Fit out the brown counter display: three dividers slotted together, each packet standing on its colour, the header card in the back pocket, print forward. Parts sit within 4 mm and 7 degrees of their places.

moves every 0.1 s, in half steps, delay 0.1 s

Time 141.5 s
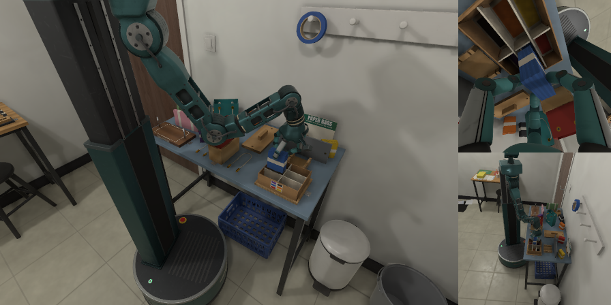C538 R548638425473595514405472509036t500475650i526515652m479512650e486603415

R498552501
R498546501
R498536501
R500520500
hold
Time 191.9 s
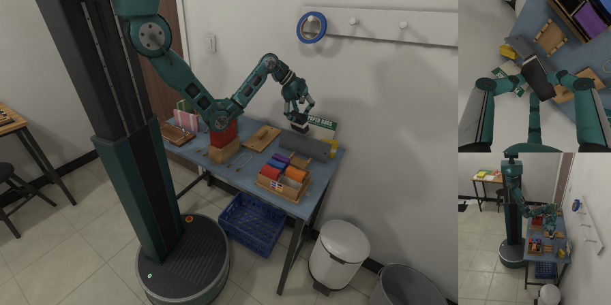C538 R571610452535593511415526546035t500475650i526515652m480512650e488601431

B500500420
B500500424
B500500429
B500500434
R500498503 B501500439
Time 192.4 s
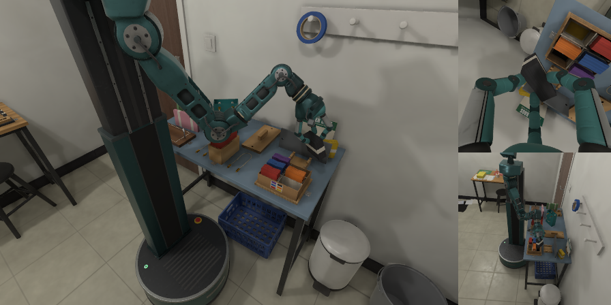C538 R574610411537593501431526568035t500475650i526515652m480512650e488601414

B501500446
B500500453
B499500459
B500500467
B500500474
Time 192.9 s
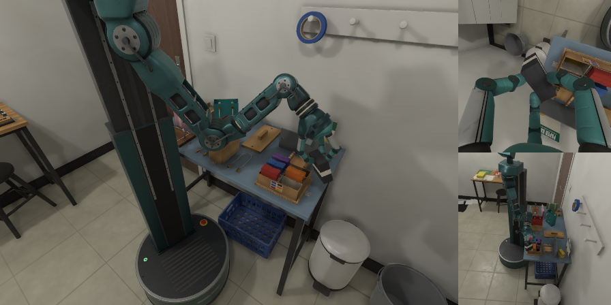C538 R570610385536593494445526580035t500475650i526515652m480512650e486601404

R501500503 B500500482
B500500490
R501500503 B502500499
B506500510
B513501523
